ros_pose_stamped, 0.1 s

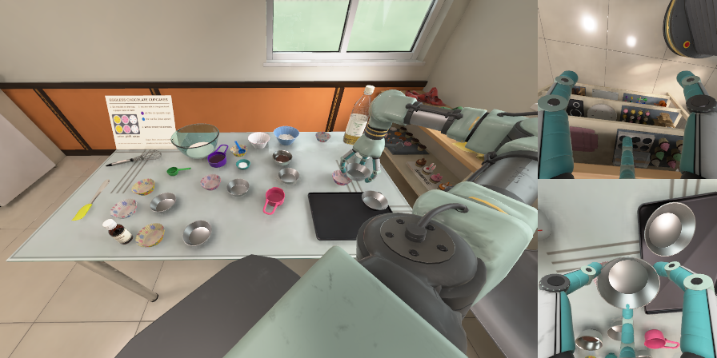R 253 -625 96, 0 -1 -100, -22 97 -1, 81, tips 0 -48 147, 42 24 146, -42 25 146. L 66 623 139, 0 0 -100, -1 -100 0, 142, tips 0 82 147, 71 -41 147, -71 -41 147. Base. Head -40 45. Camera 82 -54 547, 54 -46 -70, -64 -77 0
right_pose: {position: {x: 0.2529, y: -0.6253, z: 0.0964}, orientation: {x: 0.113, y: -0.994, z: 0.005, w: 0.002}}
right_gripper: {position: 0.0807}
right_thumb: {thumb_x: 0.0000, thumb_y: -0.0480, thumb_z: 0.1468}
right_index: {index_x: 0.0422, index_y: 0.0242, index_z: 0.1463}
right_middle: {middle_x: -0.0416, middle_y: 0.0247, middle_z: 0.1463}
left_pose: {position: {x: 0.0658, y: 0.6232, z: 0.1394}, orientation: {x: -1.000, y: 0.004, z: -0.002, w: 0.000}}
left_gripper: {position: 0.1421}
left_thumb: {thumb_x: 0.0000, thumb_y: 0.0820, thumb_z: 0.1466}
left_index: {index_x: 0.0711, index_y: -0.0410, index_z: 0.1465}
left_middle: {middle_x: -0.0711, middle_y: -0.0410, middle_z: 0.1465}
base: {forward: 0.0000, left: 0.0000, turn_left: 0.000}
head: {pan: -0.699, tilt: 0.781}

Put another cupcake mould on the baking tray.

right_pose: {position: {x: 0.2536, y: -0.6257, z: 0.0960}, orientation: {x: 0.112, y: -0.994, z: 0.004, w: 0.001}}
right_gripper: {position: 0.0661}
right_thumb: {thumb_x: 0.0000, thumb_y: -0.0463, thumb_z: 0.1466}
right_index: {index_x: 0.0392, index_y: 0.0232, index_z: 0.1460}
right_middle: {middle_x: -0.0390, middle_y: 0.0230, middle_z: 0.1464}
left_pose: {position: {x: 0.0663, y: 0.6228, z: 0.1397}, orientation: {x: -1.000, y: 0.003, z: -0.001, w: 0.001}}
base: {forward: 0.0194, left: 0.0493, turn_left: -0.058}
head: {pan: -0.697, tilt: 0.780}
